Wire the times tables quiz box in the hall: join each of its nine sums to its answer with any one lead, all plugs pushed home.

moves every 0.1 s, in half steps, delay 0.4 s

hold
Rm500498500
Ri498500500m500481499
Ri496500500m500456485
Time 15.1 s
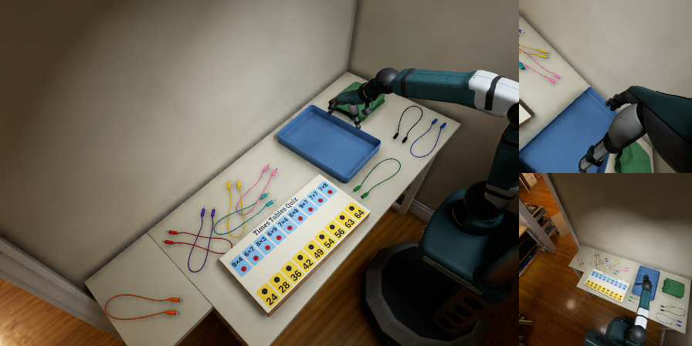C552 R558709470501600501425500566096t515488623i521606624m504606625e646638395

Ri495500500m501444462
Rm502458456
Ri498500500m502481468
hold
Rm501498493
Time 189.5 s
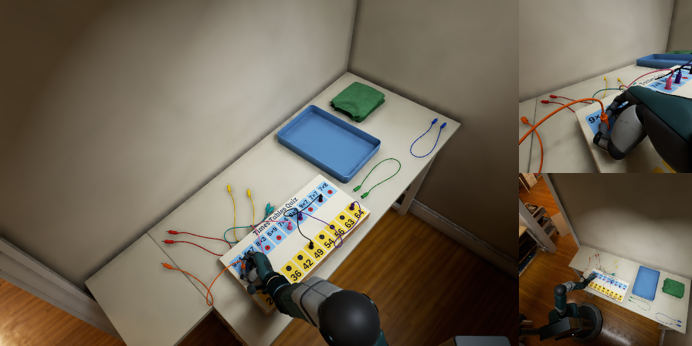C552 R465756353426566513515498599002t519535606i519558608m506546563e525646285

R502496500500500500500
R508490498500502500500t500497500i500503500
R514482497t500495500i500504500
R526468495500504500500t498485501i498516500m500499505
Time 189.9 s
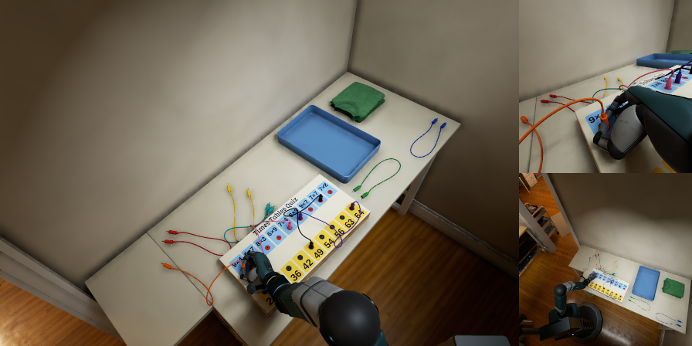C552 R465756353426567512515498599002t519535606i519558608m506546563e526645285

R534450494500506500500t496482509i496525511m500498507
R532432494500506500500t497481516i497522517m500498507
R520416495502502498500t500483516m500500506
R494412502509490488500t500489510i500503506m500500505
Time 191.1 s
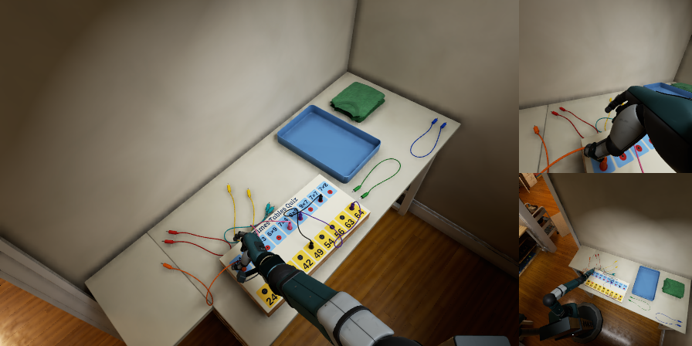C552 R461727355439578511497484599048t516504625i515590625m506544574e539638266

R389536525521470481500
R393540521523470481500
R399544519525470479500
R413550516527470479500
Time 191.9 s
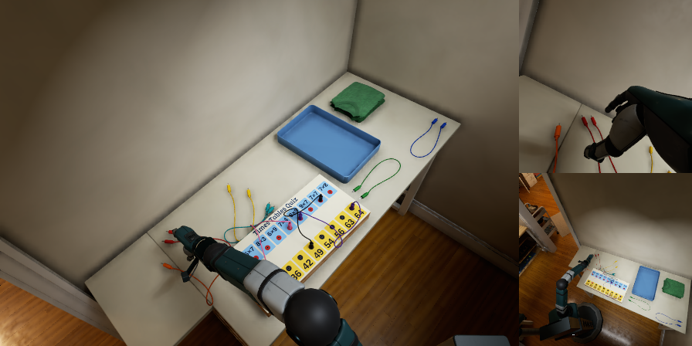C552 R416740366464592514444467576049t515503625i515590625m506544574e509654289

R498508498502498500500
hold
hold
R500506500
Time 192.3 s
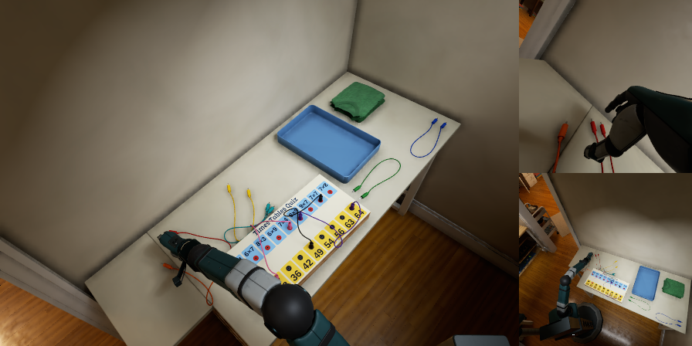C552 R406749369473594522429465561049t515503625i515590625m506544574e500663294

R500516500
R498530500
R498540500
R496542496
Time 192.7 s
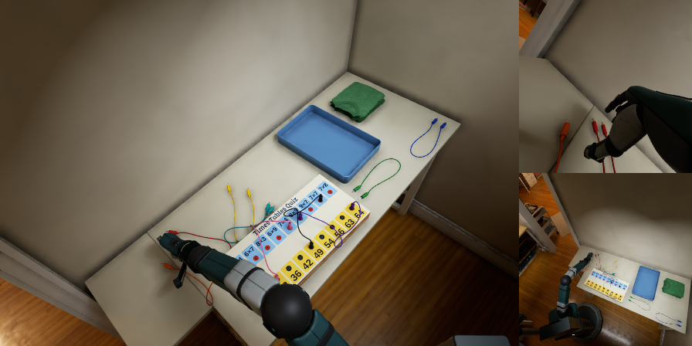C552 R406750369473593523428464560049t515503625i515590625m506544574e500664294

R492540490500498500500
R483522477500496500500
R476508465500494500500
R472500461500492500500
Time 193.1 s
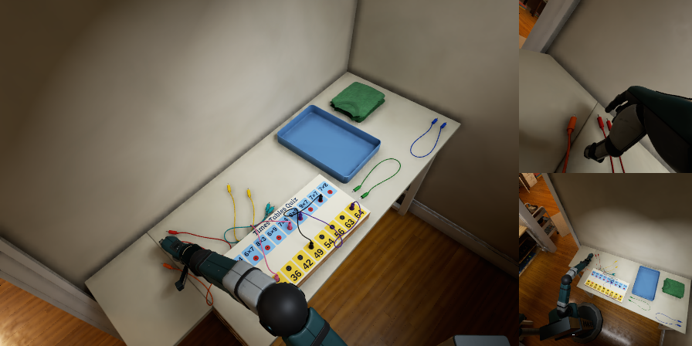C552 R405757368473593523428464560049t515503625i515590625m506544574e498666296

R472500463500492500500
R472500461500492500500
R472500461500492500500
R472500461500492500500
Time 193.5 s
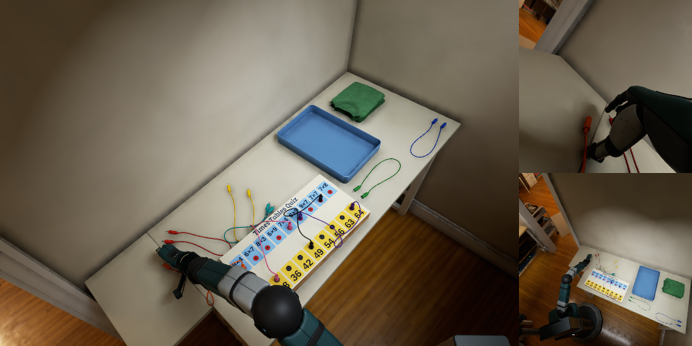C552 R401762363472593522426464557049t515503625i515590625m506544574e495669296

R472500461500492502500
R472500461500492502500
R474496463500494500500
R483480475500496500500
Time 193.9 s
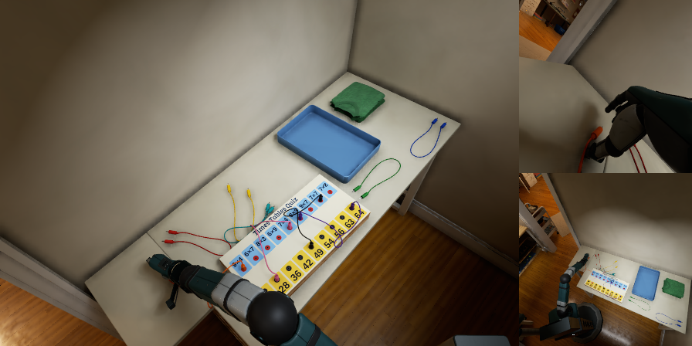C552 R395762355471593520423464553049t515503625i515590625m506544574e493669293

R493462488500498500500
R500452498
R502452502
R502464502
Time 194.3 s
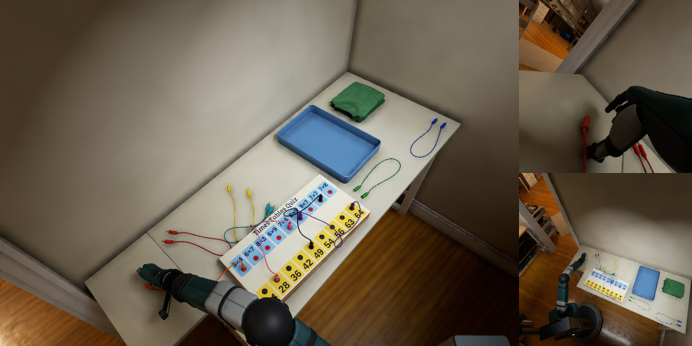C552 R389761347470593519420464549049t515503625i515590625m506544574e491669290

R502478502
R500488502
hold
hold
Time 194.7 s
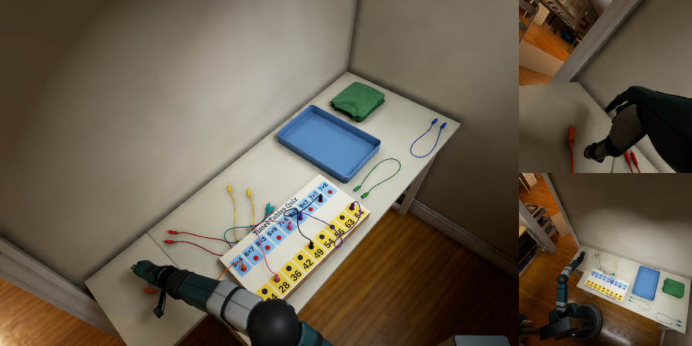C552 R389751346469593519420464548049t515503625i515590625m506544574e493665287

hold
R502484500t501505496i500492490
R510462504498502498500t501510489i501488483
R533436512496506494500t500511483i501489484
R559424521492508490500t500509485i501491491
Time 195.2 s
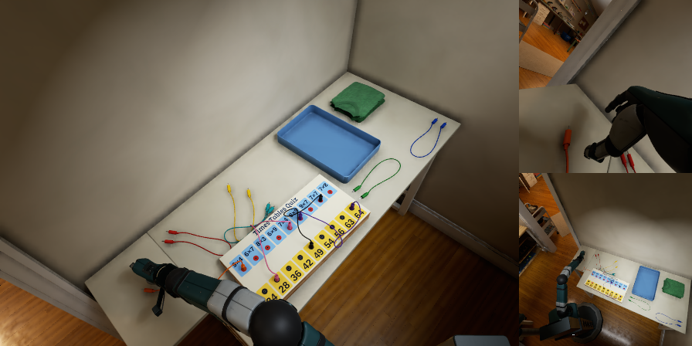C552 R389749347470593519420464548049t515503625i515590625m506544574e494664287

R585434530492512490500t500509492i501490498
R606454539492516490500t501509497i501495500
R616470544492518490500t501505499i501495500
R620480544492518490500
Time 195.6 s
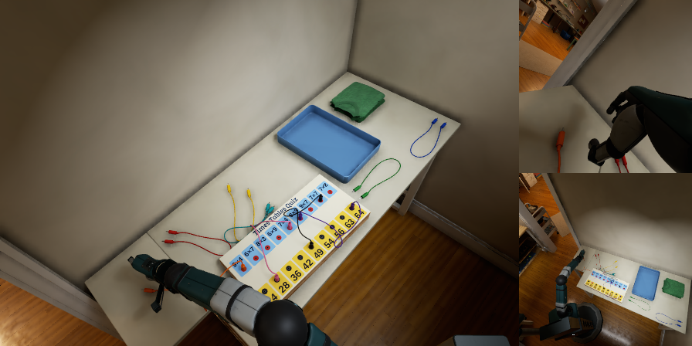C552 R393741348472594518420466550033t516513615i516578610m506544574e498659285

R622486546492520490500
R624490546492520490500
R624494548492522490500t500501500
R626496548492522492500
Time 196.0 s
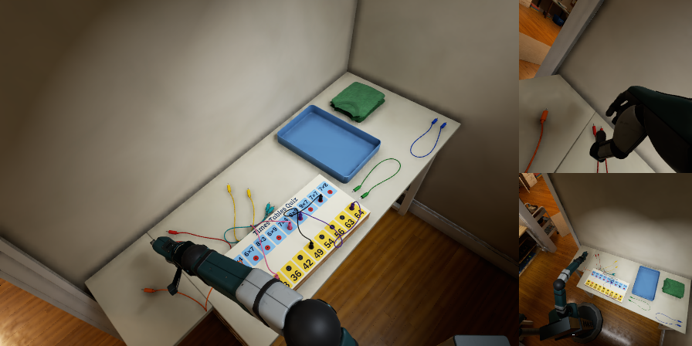C552 R414730355480597515425475561019t517523607i517570608m506544574e512650282

R626498548492524492500t500499500i500497499
R626498548490524492500t500503499i501494498m500500498
R622500548489524489500t500501500i500499500m499500500
R612500544489522489500t500505499i500498499m500500499
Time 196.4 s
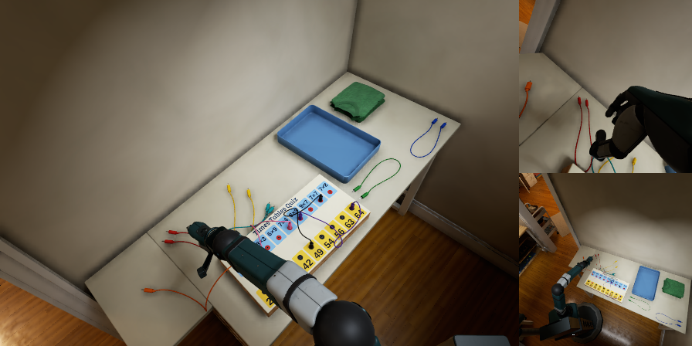C552 R441728364488599512433483573018t517523606i517568608m506544574e524644280

R586500534488516491500t500501500i499503501m500500501
R557500525490510494500
R529502513494506496500t500499501
hold
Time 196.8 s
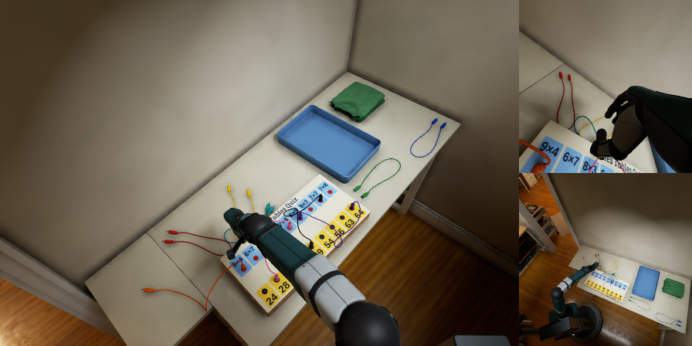C552 R467727372495600506447492584014t517525606i518564607m506544573e532642279

R504500502i500501500
hold
hold
hold
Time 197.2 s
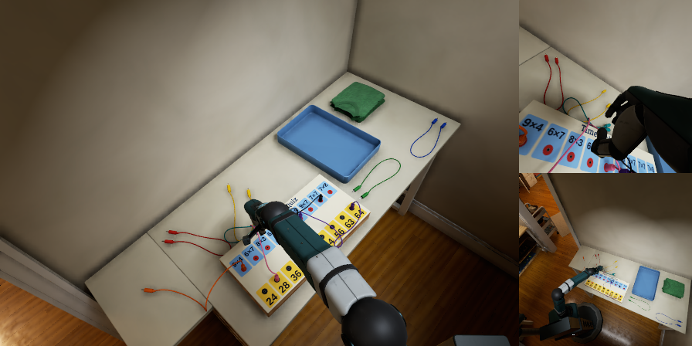C552 R479727377500600500454500589014t517526606i517567607m506544574e534642280

B496500499
B485500499
B471500500
B457500500
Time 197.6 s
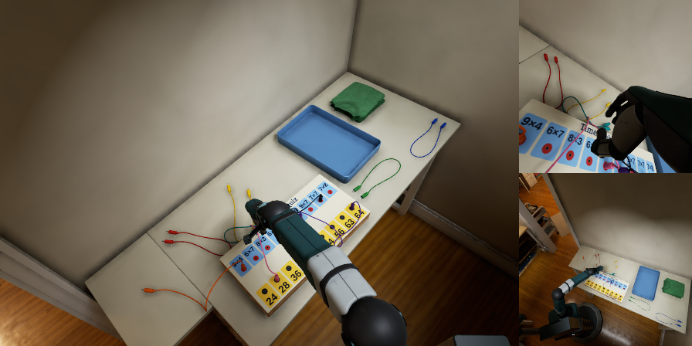C552 R480727377500600500454500589015t517526606i517568608m506544574e534642280

B448500500
B445500500
B446500500
B452500500
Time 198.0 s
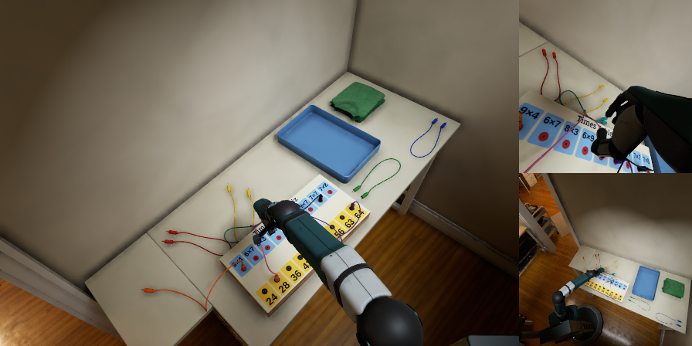C552 R489727377500600500454500589015t517526606i517568608m506544574e540642280

B463500500
B477500500
B492500502
B506500510
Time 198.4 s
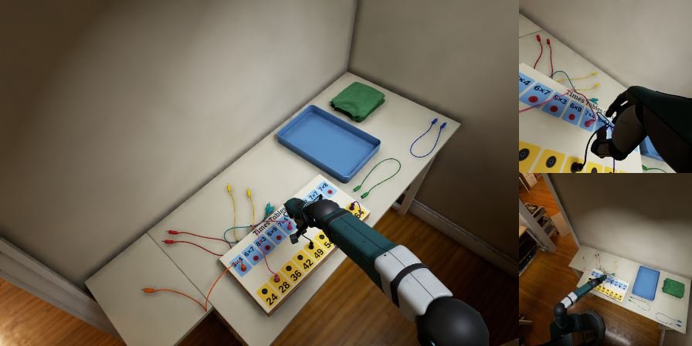C552 R512727376500600500454500589015t517526606i517568608m506544574e564642280

B517500524
R496502498 B526501539
B534502552
R498500500 B541502561
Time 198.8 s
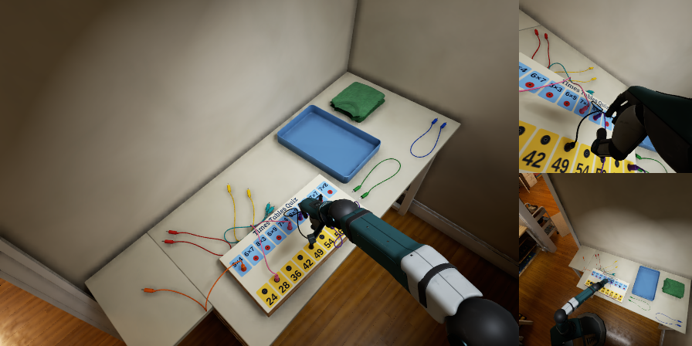C552 R520727376500600500454500589015t517526606i517568608m506544574e575642279

R498500500 B545503567
B547503571
R500498498 B548503572
B546503568
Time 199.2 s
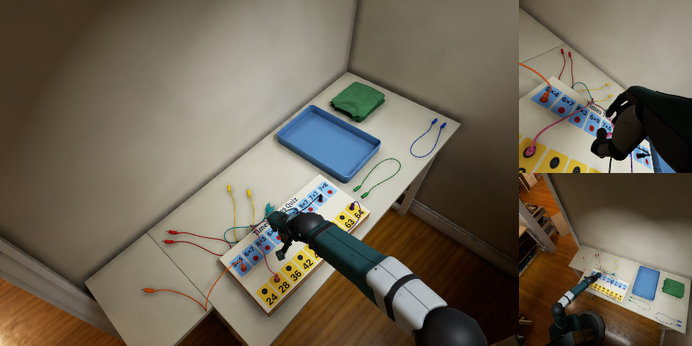C552 R492727363500600500443500582015t517526606i517568608m506544574e561642276

B542503562
B535502552
B527501540
R502500502 B519501526
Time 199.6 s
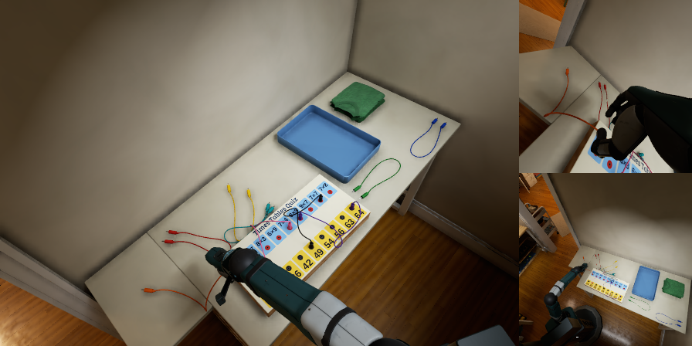C552 R450727335500600499427500568015t517526606i517568608m506544574e537642265

B509501513
R502500502
R504498502
hold
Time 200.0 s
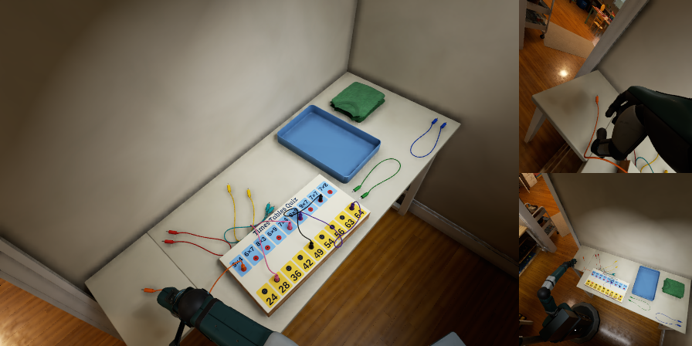C552 R425727311500600500417500556015t517526606i517568608m506544574e521642253

hold
hold
R500480502498502502500 B500500500
R494462504498508506500
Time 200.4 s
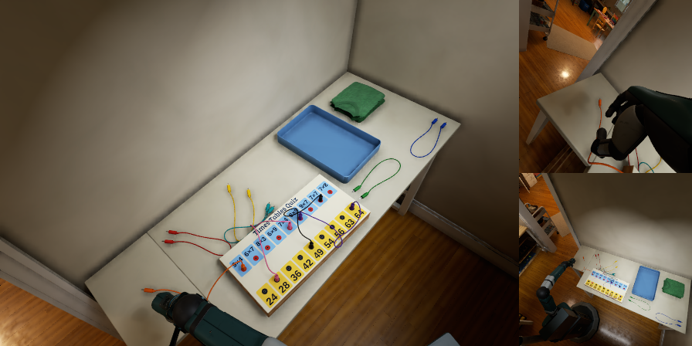C552 R424727310500600500417500555015t517526606i517568608m506544574e518642251

R479460517491522516500
R462474530485536523500
R444510545481540529500
R431544555480540531500
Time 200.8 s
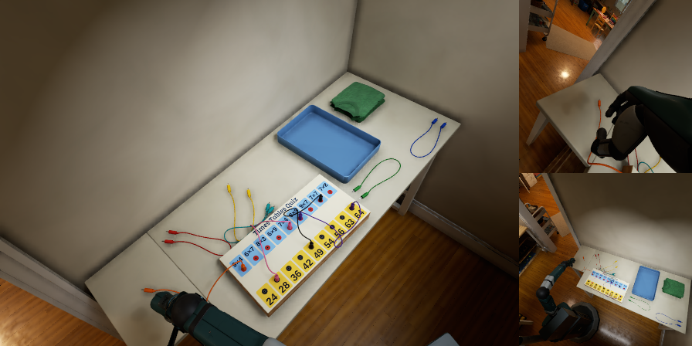C552 R424724310499600499418500557015t517526606i517568608m506544574e519642251

R427568559483536529500
R427580557483532529500
R431588555483532529500
R437594551483532529500
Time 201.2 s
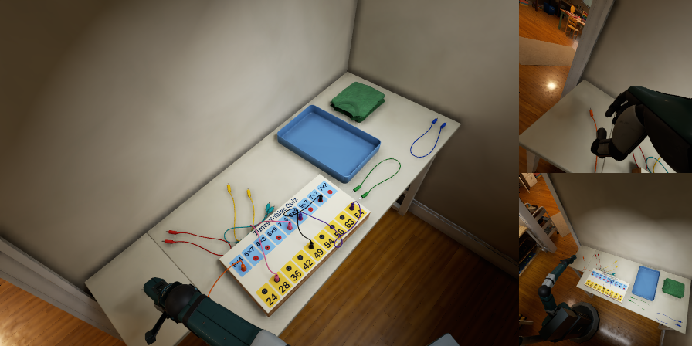C552 R413723317480597490436494576015t517526606i517568608m506544574e515643254

R448600542482530531500
R460598532482528531500
R477578521487520523500
R492552510493512514500
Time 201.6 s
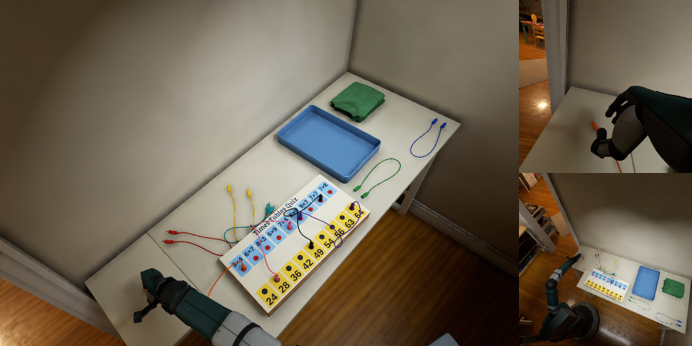C552 R397740329457589485458495591015t517526606i517568608m506544574e501654265

R500526504
R502510502500502502500
hold
hold
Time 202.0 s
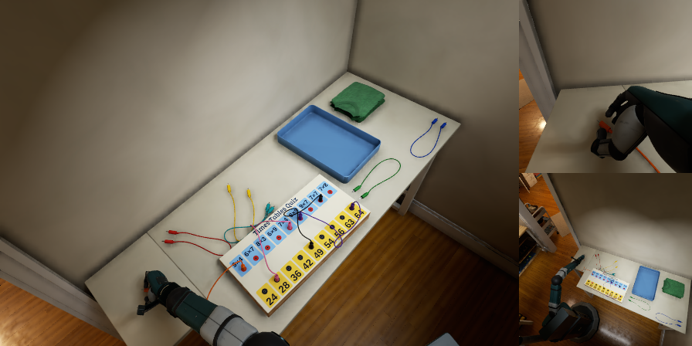C552 R389758334439578484475500597015t517526606i517568608m506544574e490667273

R500514508
R497528518500502500500
R495542524
R495546522500502500500t501505500i501495500
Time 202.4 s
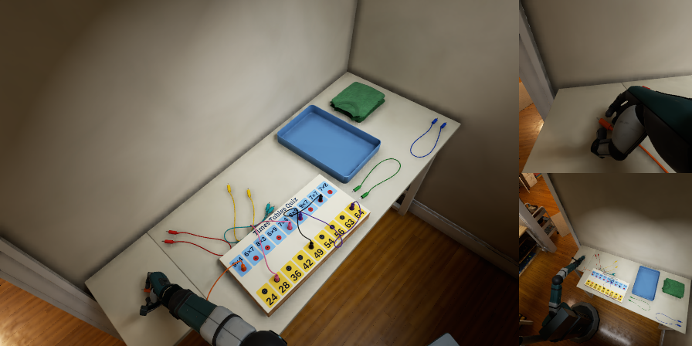C552 R389760335437576485476500597015t517526606i517568608m506544574e488669274

R497538516
R500526508i500495500
R502512504i500495500
Ri500495500
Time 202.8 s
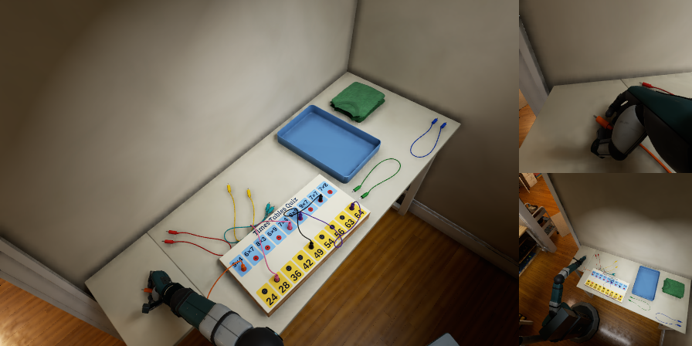C552 R388766338437577485477500597015t517526606i517568608m506544574e486673277

Rt499502500
Rt499503500i501496501
Rt499504500i501496501
Rt499500500i499500500
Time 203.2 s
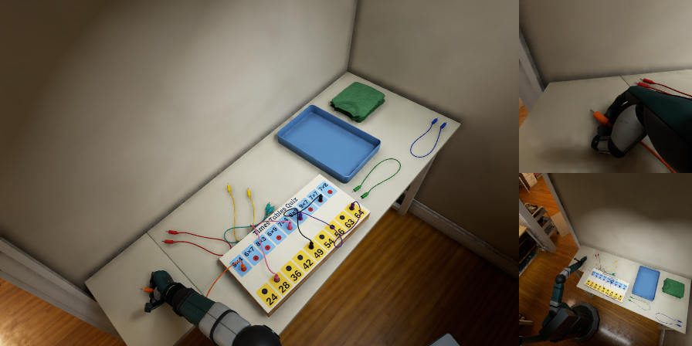C552 R387770340437576486478499598007t519531606i518561607m506544574e484677279

R500500496t499507497i500494497m500500499
R500490496t500514492i502487492m500500497
R500472498t502519489i504483489
R500460500t501514493i502487492m500500497
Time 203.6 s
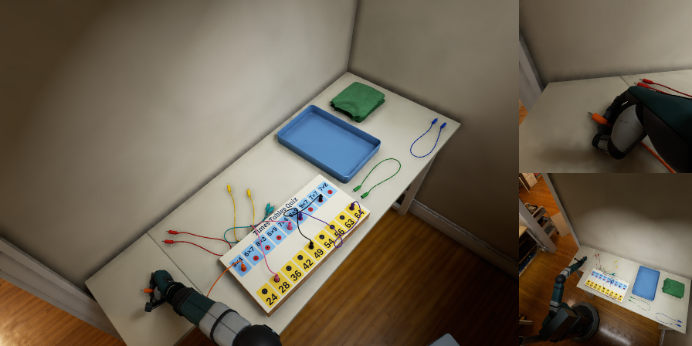C552 R388770340437576486478499598003t519533607i519558608m506544574e485677279

R500464500t501509496i500490495m500500497
R500474500t501507497i501492496m500500497
R500486498m500500497
Rm500500497
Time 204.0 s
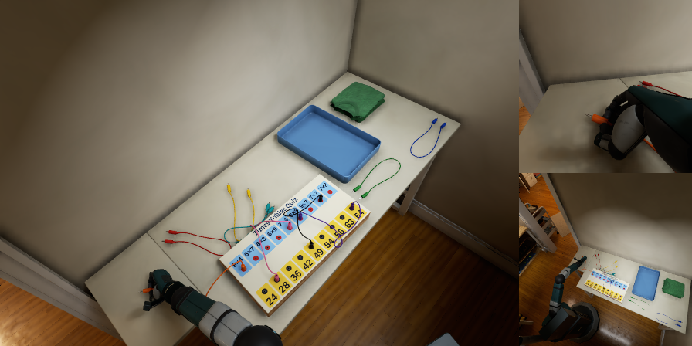C552 R388766340437577486478500598000t517535605i519557607m506544571e485676278

hold
Rm500500497
R500496500
R504484502504498498500
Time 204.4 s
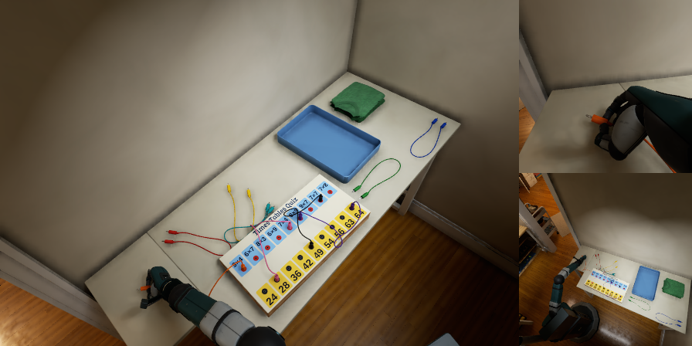C552 R388762340437577486478500598000t517535605i519557608m506544568e487673277

R510470502510492494500m500501498
R524458501521484489500
R540448504531478481500
R562446505537476478500
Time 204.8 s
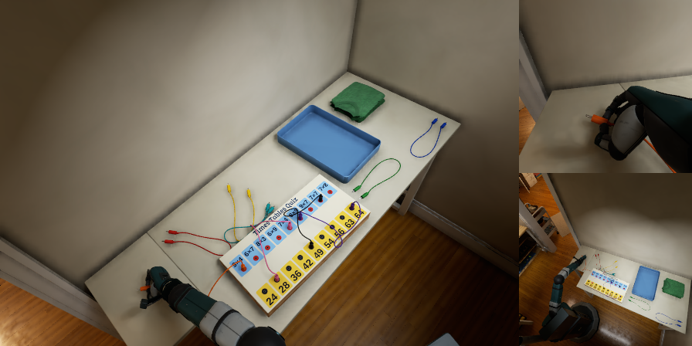C552 R388761340437577486478499597000t517535605i520557608m506544565e487672277

R578448508537476478500
R590450508537480478500t502508497i501491495
R598454511535482476500t502510496i501489494
R604460511533486476500t502512494i501488492
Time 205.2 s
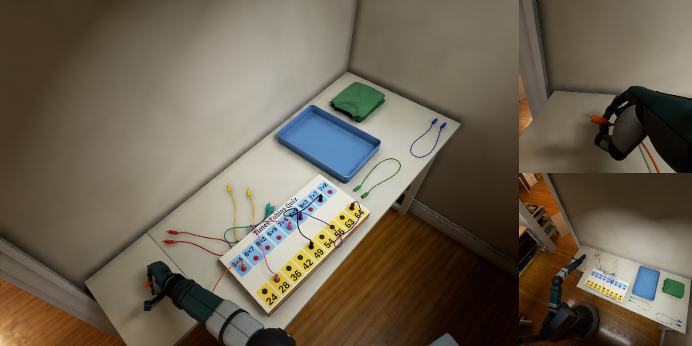C552 R395751341447585493464485592001t517535605i520557608m506545563e492666274

R608464511531488475500t502513493i502486491
R609466513529490475500t502515492i501485490
R611468513529492475500t503517490i498484489
R611472513529494475500t504517490
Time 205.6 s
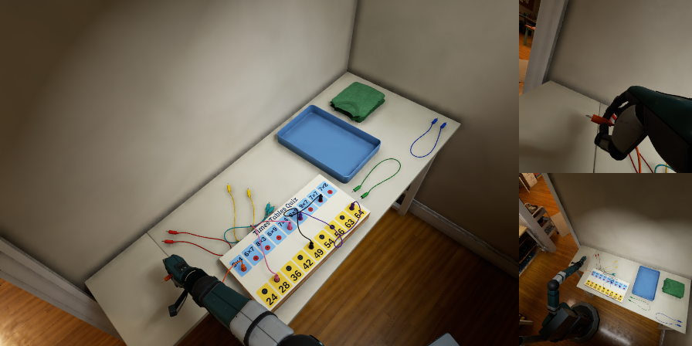C552 R416741344462592511447469579001t517535605i519557608m506545563e505654269

R615474516527494473500
R615476516527496471500
R615480516525496471500
R615484516526498469500
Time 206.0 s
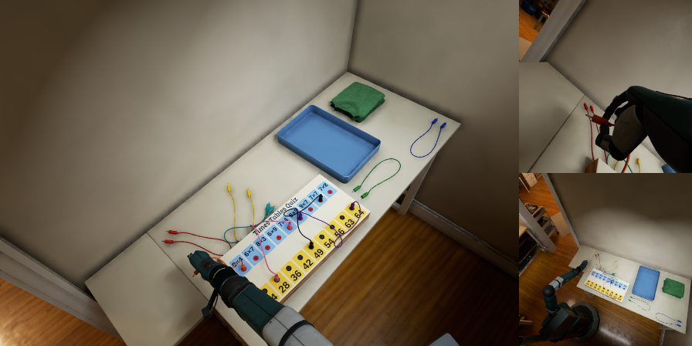C552 R440734346477592531436462567000t516535606i520557608m506545563e519645262

R615488518528498467500
R613496518528496463500
R609504515526496461500
R601520515526494459500
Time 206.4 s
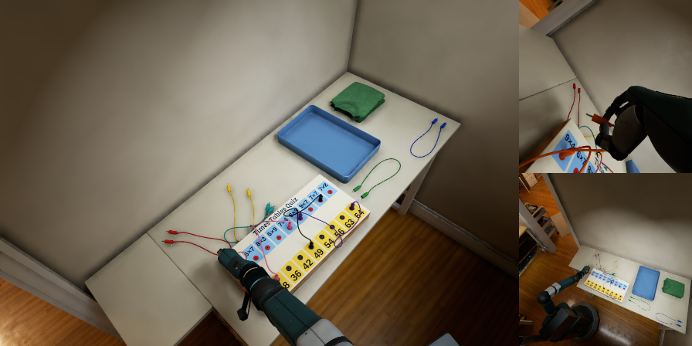C552 R465729349495587549426464556000t516536605i519557608m506545563e530640253

R591536514528492455500
R572554511526490457500
R552566509522490461500
R534560506515492473500t504515491i503486491
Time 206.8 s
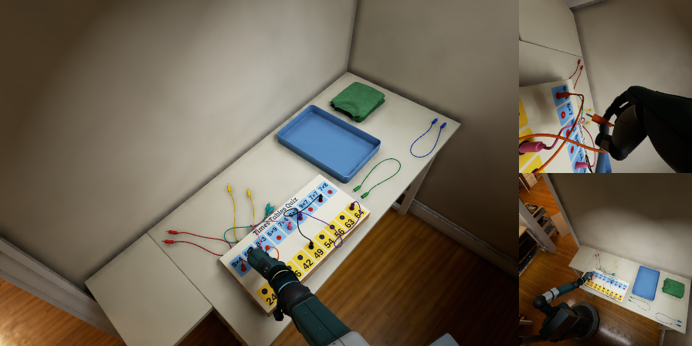C552 R489728352514574565415475547000t517535605i519557608m506545563e537638246

R518544503507496486500t504511494i502489494m500501499
R508524500502498494500t503507497i501493497
Rt501508497i501491496
Ri499491495
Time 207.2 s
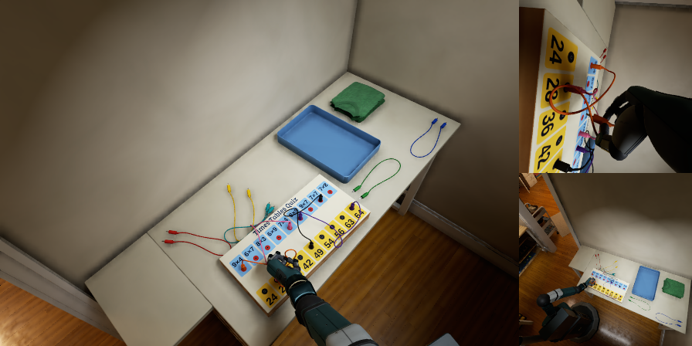C552 R502740355528555579407494537000t517535605i519557608m506545563e536639253

hold
hold
R500500502494502502500
R502504504488504501500
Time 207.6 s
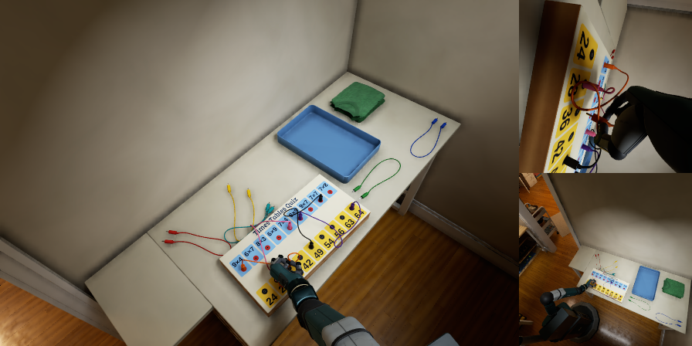C552 R504744355529552580407498536001t518535606i519557609m506546562e534641258

R504508506480506501500
R502514508476506501500
R500514504484504499500
R500514500
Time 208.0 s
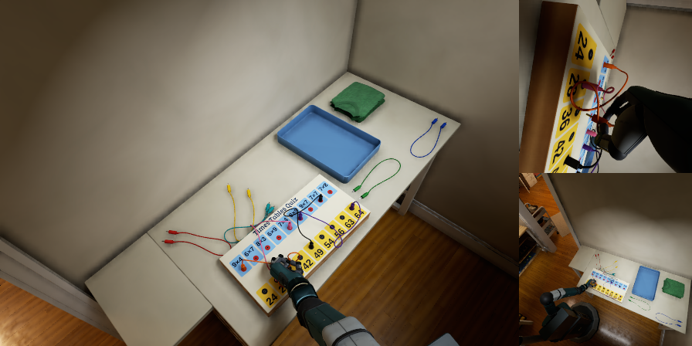C552 R504744355530555578407498537001t517535606i519557609m506546562e534640258

R500512500
R500510500
R500506500
R500504500
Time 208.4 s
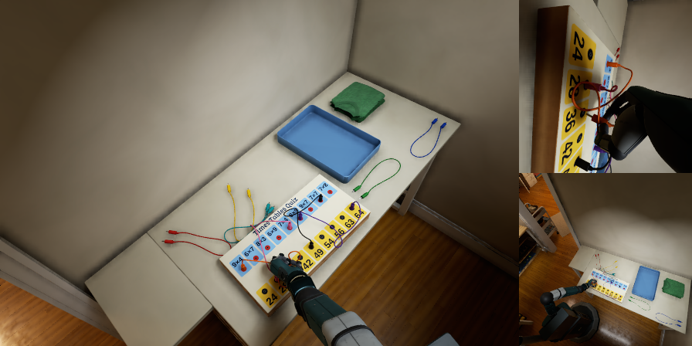C552 R504747356532564570408503540001t517535606i519557609m506546562e534641258

hold
hold
hold
Rt501510496i502490494m500499501
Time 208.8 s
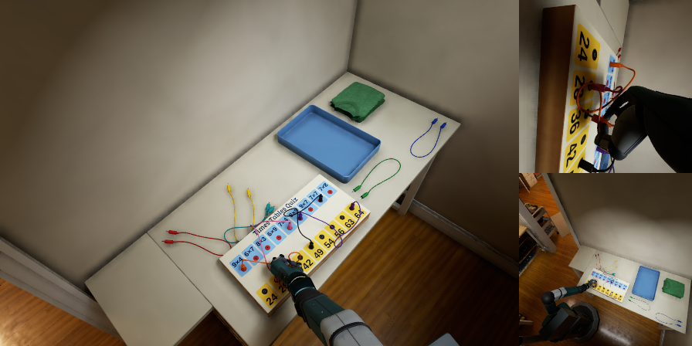C552 R505749356532564570408503540001t517535606i519557609m506546562e533641260

Rt501509497i502491495
hold
R500502498t501509496i501489494
R500502496t501511494i501488492
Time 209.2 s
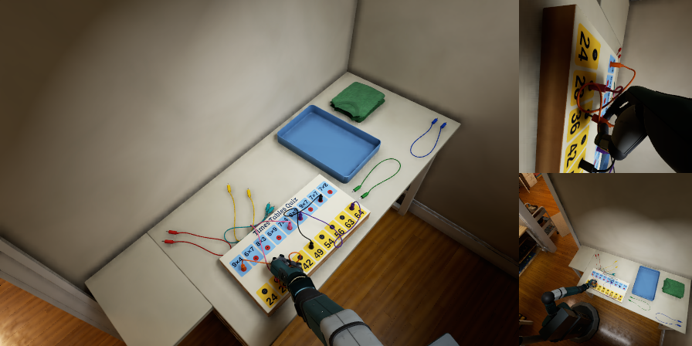C552 R504749356532564570408503540001t517535606i519557609m506546562e533641260

R498502494t502513493i502486491
R498502494t502515492i503485490
R498502494500498500500t503516491i504483489
R496504494t503518490i504482488
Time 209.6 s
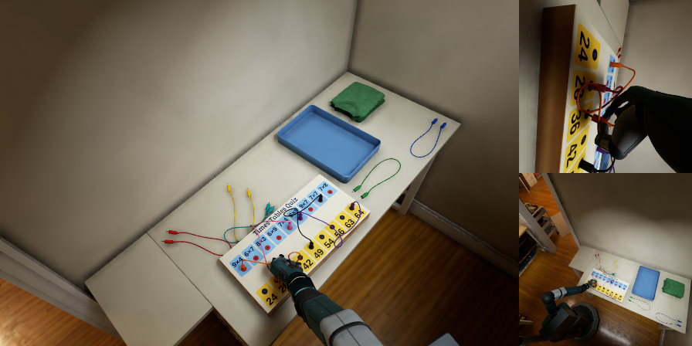C552 R504749356532564570408503540000t517536606i519557609m506545563e533641260

R498508492i504481487
R498512494
R500518494
R500522496
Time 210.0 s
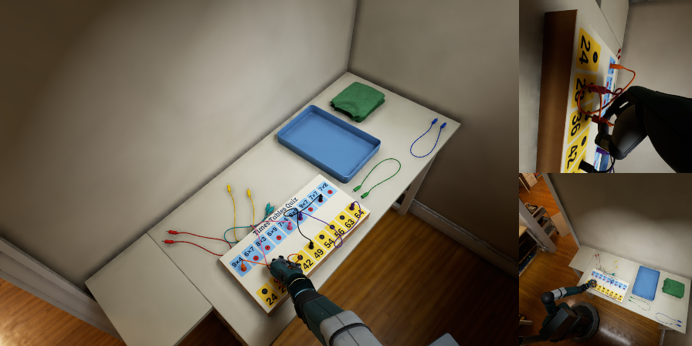C552 R504749355532564570408503539000t517536606i518557609m506545563e533641260

R500524496
R502526496
R502524498
R502522500
